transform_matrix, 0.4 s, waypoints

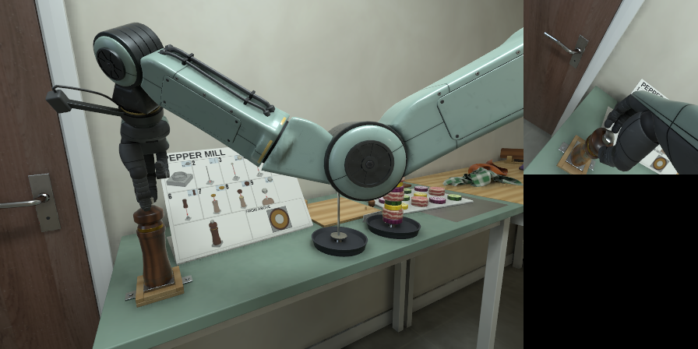R 809 138 201, 0 0 -100, 70 -71 0, 37, tips 19 28 149, 31 84 150, 8 84 150, -13 48 80. Base. Camera 404 488 325, 40 -90 -19, -92 -39 -6
matrix: 0.711 0.703 -0.002 0.809 0.703 -0.711 -0.003 0.138 -0.004 0.001 -1.000 0.201; gripper: 0.037; thumb: 0.019 0.028 0.149; index: 0.031 0.084 0.150; middle: 0.008 0.084 0.150; ring: -0.013 0.048 0.080
base: 0.000 0.000 0.000

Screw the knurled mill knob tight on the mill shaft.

matrix: 0.136 0.991 -0.001 0.809 0.991 -0.136 -0.001 0.137 -0.001 -0.001 -1.000 0.200; thumb: 0.020 0.028 0.149; middle: 0.008 0.085 0.150
